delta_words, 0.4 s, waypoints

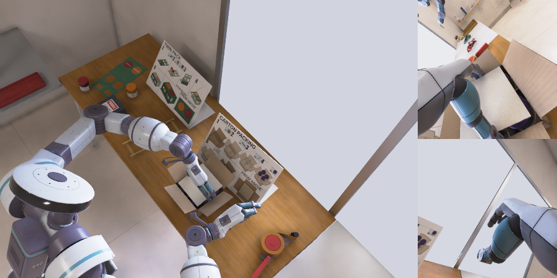R 234 1468 594, 74 57 35, 52 -82 24, 44, tips 21 14 153, 22 102 155, 9 54 93. L 35 1700 818, 16 98 8, -62 4 78, 119, tips 22 30 142, 30 -141 147, 6 -141 148. Base. Camera 1828, 4 84 54, 100 -5 0

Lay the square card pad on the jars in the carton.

R right 0t500500500m500500500 L down 9 tipaway 0t499499500i500505502m500501500 B500500500
